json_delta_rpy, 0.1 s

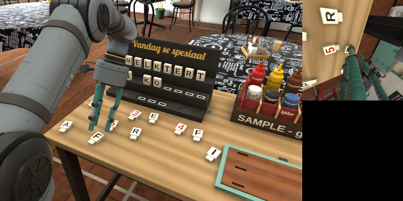R 536 113 55, -51 5 -86, -52 -82 25, 44. Base. Camera 153 -252 511, 74 35 -58, 43 -90 1

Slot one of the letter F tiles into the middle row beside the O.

{"arm": {"position": {"x": -0.1, "y": 0.3, "z": -1.7}, "rotation": {"roll": 0.2, "pitch": 0.8, "yaw": -0.7}}}
